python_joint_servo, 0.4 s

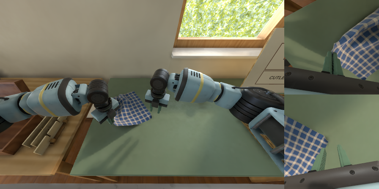R joints 105 22 -85 92 81 -91 -91, 509 -73 90, -1 0 -100, -34 -94 0, 31. L joints 104 41 -87 115 81 -90 -52, 441 160 85, -1 0 -100, 81 -59 -1, 2. Torso joints 419. Base. Head 0 45. Camera 189 0 529, 71 0 -70, 0 -100 0
right.servo_j([1.833, 0.390, -1.486, 1.611, 1.410, -1.595, -1.587])
right.gripper.move(0.031)
left.servo_j([1.815, 0.710, -1.513, 1.999, 1.408, -1.572, -0.911])
left.gripper.move(0.002)
torso.move(0.419)
base.move(0.000, 0.000, 0.000)
head.move(0.001, 0.779)

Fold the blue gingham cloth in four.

right.servo_j([1.775, 0.327, -1.517, 1.525, 1.351, -1.538, -1.631])
left.gripper.move(0.004)
head.move(0.004, 0.778)
